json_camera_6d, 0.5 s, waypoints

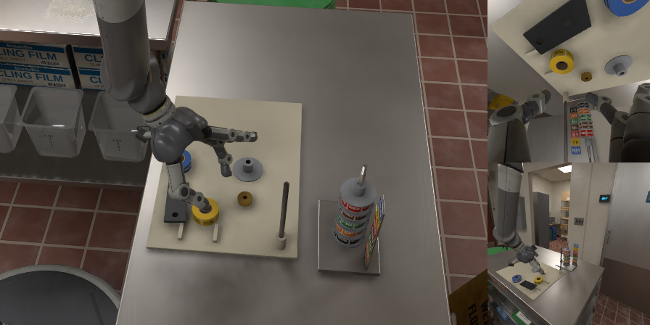R -61 41 1285, 49 70 51, 49 -71 51, 63, tips 0 -45 176, 30 122 159, 0 42 178, -30 122 159. Base. Camera 1137, 1 -62 -78
{"arm": {"position": [-0.061, 0.041, 1.285], "rotation": [-0.722, -0.005, 0.692, 0.491, -0.710, 0.506], "gripper": 0.063, "thumb": [0.000, -0.045, 0.176], "index": [0.030, 0.122, 0.159], "middle": [0.000, 0.042, 0.178], "ring": [-0.030, 0.122, 0.159]}, "base": [0.000, 0.000, 0.000]}

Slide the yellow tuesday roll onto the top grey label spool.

{"arm": {"position": [-0.082, 0.067, 1.310], "rotation": [-0.723, -0.005, 0.691, 0.491, -0.707, 0.508], "gripper": 0.064, "thumb": [0.000, -0.045, 0.176], "index": [0.030, 0.126, 0.156], "middle": [0.000, 0.043, 0.178], "ring": [-0.030, 0.126, 0.156]}, "base": [0.000, 0.000, 0.000]}
